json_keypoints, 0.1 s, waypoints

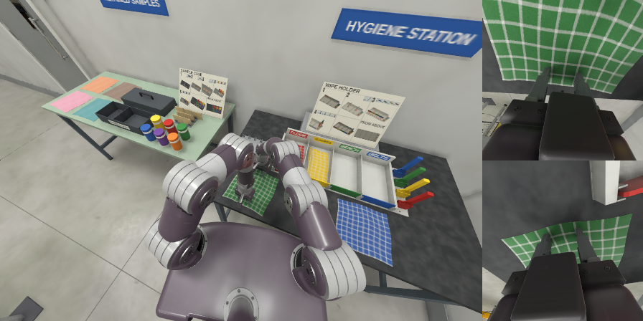R 541 -19 11, 0 0 -100, -34 -94 0, 50. L 353 46 14, 0 1 -100, -35 -94 -1, 50. Base. Camera 15 12 865, 57 9 -82, 16 -99 0
{"right": {"points": [541.5, -18.5, 130.7, 552.9, 14.3, 10.7, 528.9, -51.6, 10.8]}, "left": {"points": [353.7, 45.6, 133.7, 341.3, 13.3, 13.6, 365.6, 79.2, 13.9]}, "base": [0.0, 0.0, 0.000]}

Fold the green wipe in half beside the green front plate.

{"right": {"points": [541.3, -18.6, 129.7, 552.6, 14.4, 9.7, 529.2, -51.8, 9.8]}, "left": {"points": [354.5, 45.6, 132.5, 341.6, 13.1, 12.4, 365.3, 79.2, 12.5]}, "base": [0.0, 0.1, 0.000]}
